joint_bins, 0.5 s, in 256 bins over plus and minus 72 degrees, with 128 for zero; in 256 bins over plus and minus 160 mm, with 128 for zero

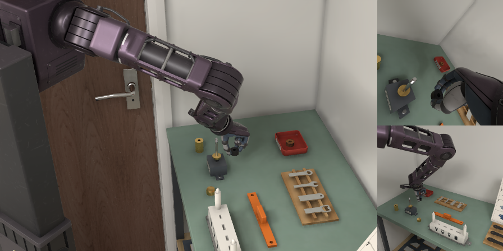R joints 52 66 -107 104 2 -46 106, 403 -315 962, 0 -1 -100, 97 -24 1, 19, tips 13 23 104, 20 54 105, 5 55 105, -8 34 49, -18 34 44. Torso joints 916. Base. Camera -755 -1163 2041, 62 54 -57, 64 -77 -4

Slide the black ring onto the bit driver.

131 124 132 146 135 107 123 12 128 128 128 128 128 128 128 128 128 127 129 126 128 129 127 128 128 128 128
